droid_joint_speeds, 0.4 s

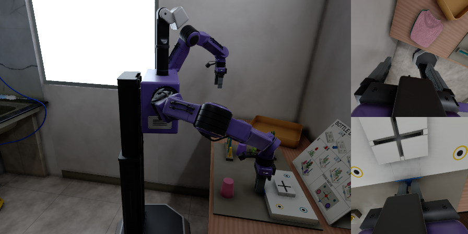R joints 116 63 40 106 -65 -73 67, 469 -347 28, 0 0 -100, -19 -98 0, 13. L joints 159 -15 -38 108 49 -79 -23, 428 402 292, 0 0 -100, 0 -100 0, 94. Torso joints 754. Base. Camera 71 -1102 639, 4 93 -37, 100 -3 3

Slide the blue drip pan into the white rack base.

[0.00, 0.00, 0.00, 0.00, 0.01, -0.01, -0.01, 0.70, 0.00, 0.00, 0.00, 0.00, 0.00, 0.00, 0.00, 0.00, 0.000, 0.000, 0.000, 0.000]
